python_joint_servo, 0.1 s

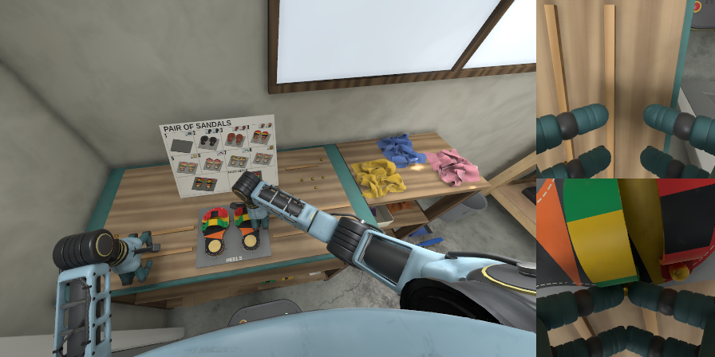R joints 32 3 -53 71 20 -99 60, 436 -53 891, -4 -20 -98, 98 -22 0, 2, tips 19 -9 108, 19 9 109, -19 5 107, -19 -5 107. L joints -19 10 13 128 15 -101 -3, 341 316 963, 18 0 -98, -98 0 -18, 22, tips 19 19 109, 19 -19 108, -19 -19 109, -19 19 109. Torso joints 872. Base. Head -10 53. Camera 125 -12 1564, 59 -11 -80, -18 -98 0
right.servo_j([0.556, 0.044, -0.926, 1.231, 0.355, -1.732, 1.041])
right.gripper.move(0.002)
right.move_thumb(0.019, -0.009, 0.108)
right.move_index(0.019, 0.009, 0.109)
right.move_middle(-0.019, 0.005, 0.107)
right.move_ring(-0.019, -0.005, 0.107)
left.servo_j([-0.335, 0.179, 0.221, 2.243, 0.269, -1.758, -0.055])
left.gripper.move(0.022)
left.move_thumb(0.019, 0.019, 0.109)
left.move_index(0.019, -0.019, 0.108)
left.move_middle(-0.019, -0.019, 0.109)
left.move_ring(-0.019, 0.019, 0.109)
torso.move(0.872)
base.move(0.000, 0.000, 0.000)
head.move(-0.180, 0.926)

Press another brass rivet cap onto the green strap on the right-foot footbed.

right.servo_j([0.558, 0.030, -0.931, 1.186, 0.350, -1.700, 1.035])
right.gripper.move(0.000)
right.move_thumb(0.019, 0.004, 0.097)
right.move_index(0.019, -0.012, 0.087)
right.move_middle(-0.019, -0.013, 0.090)
right.move_ring(-0.019, 0.013, 0.089)
left.servo_j([-0.330, 0.180, 0.220, 2.237, 0.270, -1.759, -0.056])
left.move_middle(-0.019, -0.018, 0.109)
base.move(0.000, 0.000, 0.001)
head.move(-0.179, 0.926)
